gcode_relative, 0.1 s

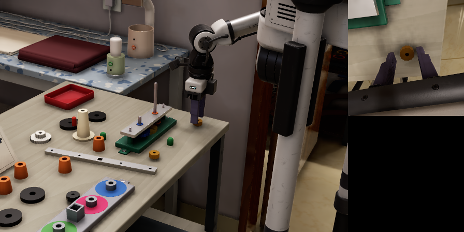R 560 -92 30, 1 1 -100, 40 -92 0, 38. Base. Camera -397 1015 716, 62 -66 -43, -71 -70 4

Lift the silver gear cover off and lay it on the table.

G91 G1 X0.7 Y4.2 Z20.2 A0.1 B0.0 C-2.8 S50.8
